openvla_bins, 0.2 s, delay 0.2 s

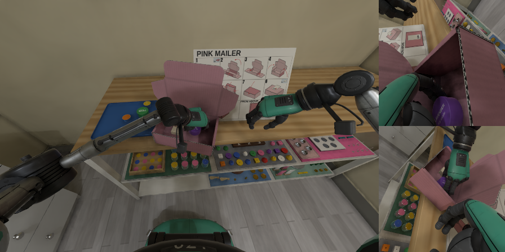R 247 -1 444, 5 50 87, -97 -18 16, 31, tips 15 24 124, 24 70 126, 7 70 126, -10 40 66, -22 39 60. L 24 8 542, -11 27 96, -97 19 -17, 49, tips 15 -13 124, 24 -77 125, 6 -76 125, -10 -42 56, -22 -42 51. Base. Head 0 41. Camera 439, 0 -66 -75

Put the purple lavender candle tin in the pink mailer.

128 128 128 128 128 128 84 128 128 128 128 128 128 128 128 128 128 128 128 128 128 128 128 129 128 128 128 128 140 128 129 128 128 127 128 128 127 128 128 128 128 128 128 128 128 128 128 128 128
